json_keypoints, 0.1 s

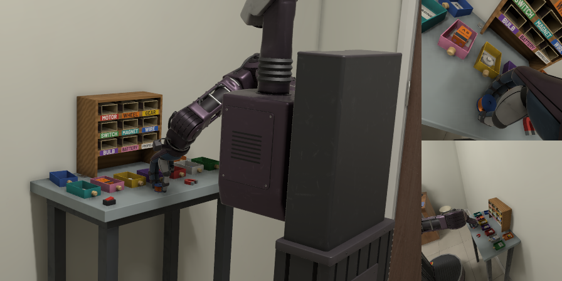R 460 -135 863, 0 0 -100, 96 -29 0, 24, tips 13 20 105, 19 58 105, 6 56 106, -8 34 55, -18 33 50. Base. Camera -572 975 1297, 61 -77 -20, -78 -63 5
{"arm": {"points": [459.3, -134.8, 983.4, 438.6, -128.2, 863.4, 480.6, -141.1, 863.5], "thumb": [12.6, 20.4, 104.8], "index": [19.5, 57.8, 105.1], "middle": [5.7, 56.1, 105.9], "ring": [-8.2, 34.0, 55.2], "little": [-17.8, 33.1, 50.0]}, "base": [0.0, 0.0, 0.000]}

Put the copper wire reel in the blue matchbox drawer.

{"arm": {"points": [459.3, -134.5, 984.7, 445.7, -130.2, 864.7, 473.5, -138.7, 864.7], "thumb": [12.6, 22.2, 104.1], "index": [20.0, 55.8, 105.1], "middle": [5.7, 55.1, 104.9], "ring": [-8.2, 33.3, 55.5], "little": [-17.4, 33.2, 49.3]}, "base": [0.0, 0.2, 0.000]}
